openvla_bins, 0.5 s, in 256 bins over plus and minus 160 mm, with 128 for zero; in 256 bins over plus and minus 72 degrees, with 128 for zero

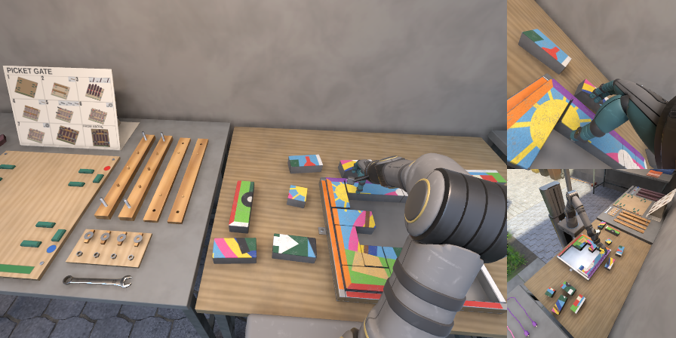R 333 37 789, 2 61 79, 15 -79 60, 69, tips 13 -1 105, 18 80 105, 3 80 106. Base. Camera 669, 0 -70 -71

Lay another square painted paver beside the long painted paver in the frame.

59 132 123 122 131 133 220 128 128 128 128 128 128 128 128 128 128 128 128
